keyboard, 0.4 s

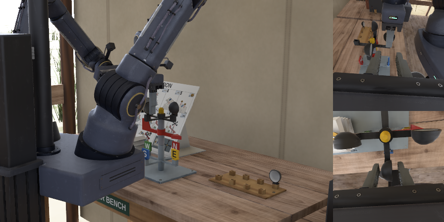R -61 304 1595, 0 100 0, 68 0 -73, 38. L -141 246 1689, 60 42 -68, -75 0 -66, 31. Base. Camera 533, 0 19 98, 100 0 0

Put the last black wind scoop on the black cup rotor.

R> d21 r53 s7 q5
